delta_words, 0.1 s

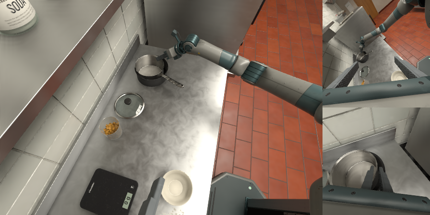R -19 738 768, -63 70 34, 65 24 72, 18. L 42 353 -16, 25 53 81, 75 43 -51, 128. Camera 833, -1 87 49, 100 1 0

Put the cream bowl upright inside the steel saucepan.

R right 28 up 46 near 16 tipaway 0 L right 1 tipaway 0
